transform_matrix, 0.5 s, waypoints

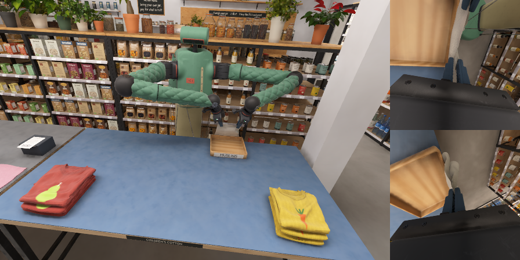R 533 121 138, -20 42 -88, -91 26 33, 3. L 565 231 138, -37 -12 -92, -91 26 33, 9. Base. Camera 1597 -281 711, -85 18 -49, 18 98 5
right matrix: -0.370 -0.907 -0.200 0.533 -0.868 0.261 0.422 0.121 -0.331 0.330 -0.884 0.138; gripper: 0.003
left matrix: -0.202 -0.905 -0.374 0.565 -0.958 0.262 -0.118 0.231 0.205 0.334 -0.920 0.138; gripper: 0.009
base: 0.000 0.000 0.000

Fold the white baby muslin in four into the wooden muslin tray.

right matrix: -0.384 -0.891 -0.241 0.567 -0.864 0.256 0.433 0.112 -0.325 0.375 -0.868 0.117; gripper: 0.004
left matrix: -0.194 -0.889 -0.414 0.600 -0.961 0.257 -0.102 0.222 0.197 0.378 -0.904 0.118; gripper: 0.005
